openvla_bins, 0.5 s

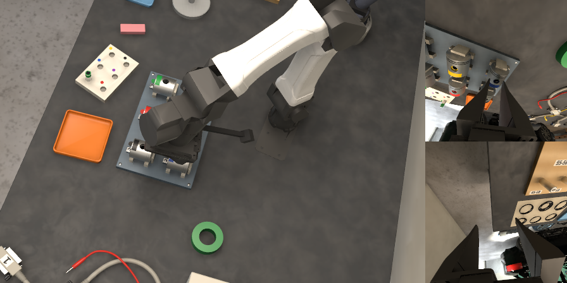R 135 -730 1572, -54 40 74, -6 86 -50, 75. L -60 28 1250, -39 37 84, -8 89 -44, 25. Camera 1205, 14 -42 -89

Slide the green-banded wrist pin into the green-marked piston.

128 128 128 128 128 128 255 97 92 118 126 125 131 84
